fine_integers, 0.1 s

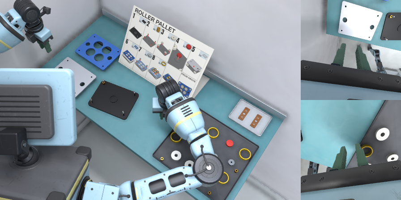R 476 -378 92, 1 1 -100, 18 -98 -1, 24. L 622 159 251, 1 0 -100, -44 -90 -1, 27. Base. Camera -94 -442 1231, 48 11 -87, 19 -98 -2
47589,-37782,9192,-31213,-2844,-115,2369,62230,15851,25138,-30546,7170,-91,2655,0,0,0

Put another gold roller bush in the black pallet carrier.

45399,-42378,9192,-31056,-4202,-110,2368,62219,15863,25161,-30540,7170,-88,2655,14,2,-2
